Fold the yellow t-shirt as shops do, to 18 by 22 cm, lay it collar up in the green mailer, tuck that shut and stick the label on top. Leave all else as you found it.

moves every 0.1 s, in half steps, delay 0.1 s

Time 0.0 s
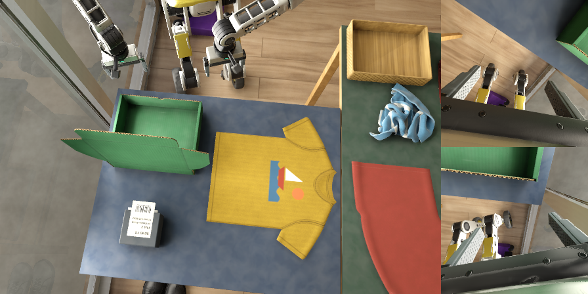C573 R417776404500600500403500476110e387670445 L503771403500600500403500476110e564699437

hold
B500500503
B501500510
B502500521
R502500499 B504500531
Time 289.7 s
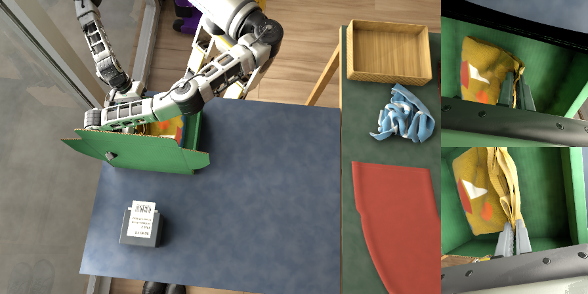C573 R429791372533590471407536509006e386737456 L426791340536593495407536508007e475725357

R494512500499500498500 L494514500
L496506501499500498500
R498502501
hold
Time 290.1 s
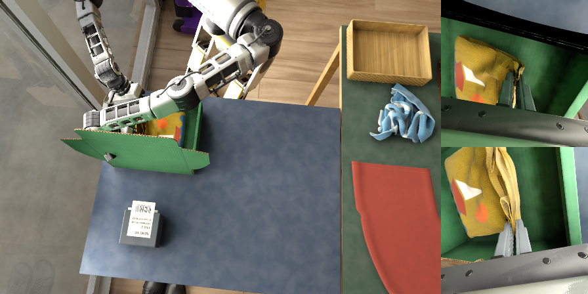C573 R427794372534589471408538508006e386739457 L424794340537593495408537508007e472729361

hold
hold
hold
R498502501500500500512 L496502501500500500511
R492502501500500500528 L492502501500500500528
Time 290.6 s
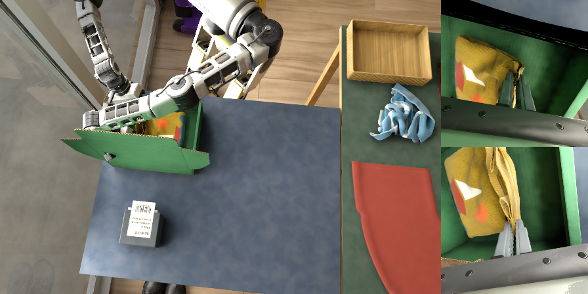C573 R427794372534590471408538508008e386739457 L424794340537593495408537508007e472729361

R484498502501500502500 L485498501501502502500
R479490501 L480490503
R479470501499500504500 L480472505501500504500
R482454502500500506500 L482454504502500506500
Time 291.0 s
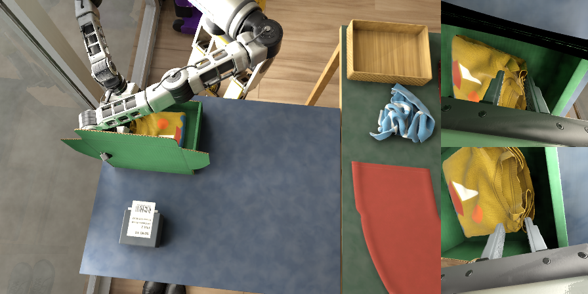C573 R424793373533590471407536508034e386738457 L421793340536593495407536509035e468731368

R489446500501500508500 L488446496501500508500
R497448499501500510500 L495450498500500511500
R500452500502500512500 L500452500500500513500
R502456499501500515500 L502454499501500515500
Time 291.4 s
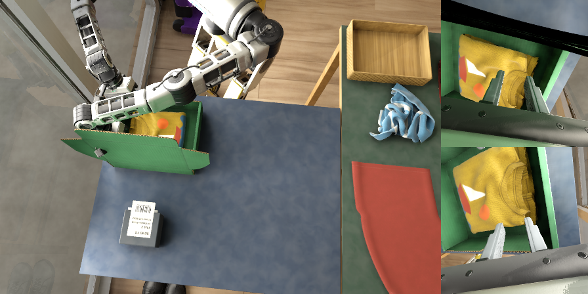C573 R422782373527592472405530509034e385733457 L419782340530595495405530509035e471724363

R501466502500500513500 L504464501503500514500
R501480502501500508500 L511474502502500512500
R499488504 L522480503500500511500
R500490506501500502500 L533482503500500511500e556464453
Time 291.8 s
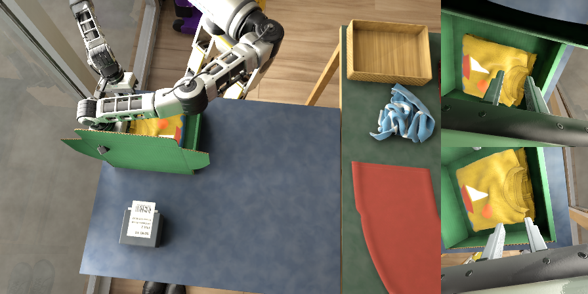C573 R422776373519594472403523509034e385728456 L420775341520598496403521510035e479715352

R500490511501500502500 L542484504500498511500
R500492513501500504500 L549484506501500510497
R500494513 L555486506501500510500
R500496513501500502500 L560488507501500510500
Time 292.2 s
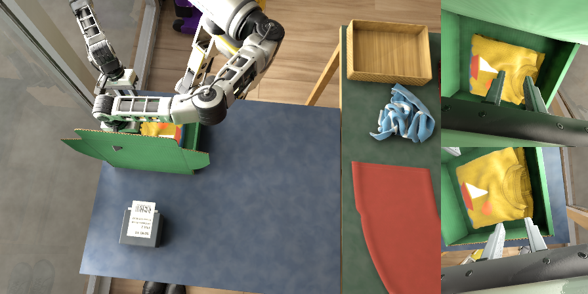C573 R422774375518595473403521509034e385726457 L430772341512599495401513509032e493708342

R501496515499500503500 L560490509500500511500
R501494515499500504500e495484510 L560490507500500511500
R499494515e497486510 L561492506501500508500e543500483
R499494515501500502500 L559492505501500508497e574490481
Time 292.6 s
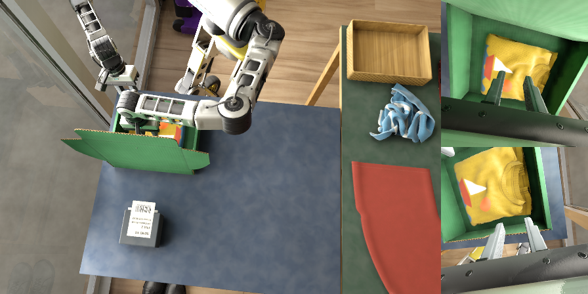C573 R422773378515595472402518509034e384724459 L443770343504600495401505509032e509705335

R498494513501500502500 L554492504500500511500
R502496512501500504500 L553494505499500509500
R500496511 L550496504499500504500
R500494511501500502500 L547494502499500504496
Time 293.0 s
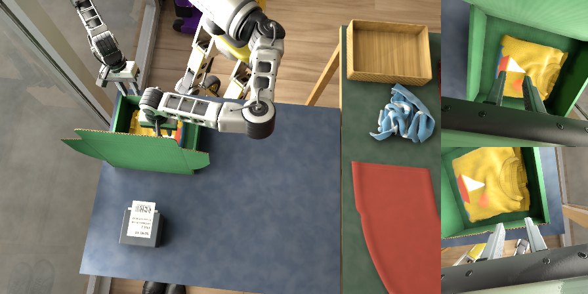C573 R422772381513595473402517509034e383723461 L454768344498600494400498509029e524704331

R500494513 L548494504499500504500
R500496513501500502500 L548494504499500504500
R500496513 L549494502499500503500
R500496513501500502500 L549496502499500503496
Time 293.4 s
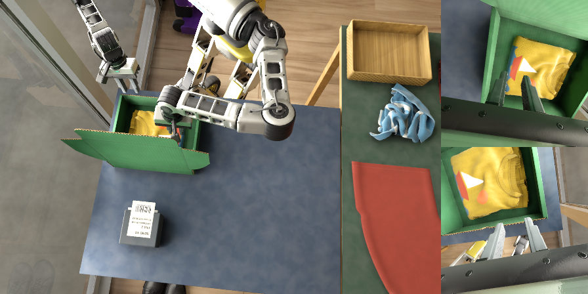C573 R422771384512595473402515509034e383722463 L464767345494600493401494509025e536705330

R500496511 L546498503499500504500
R500496511501500502500 L539498501499500504500
R501496508 L530498500499500503500
L522498501
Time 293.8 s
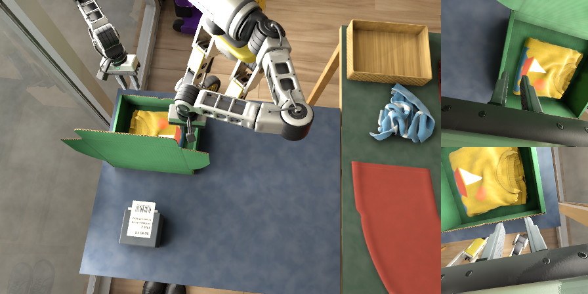C573 R422770386511596473401514509034e382721464 L474766345491599493401491509021e547707331

R501500502 L513500500500500500500
L504500501
hold
hold
L492502503499500498497
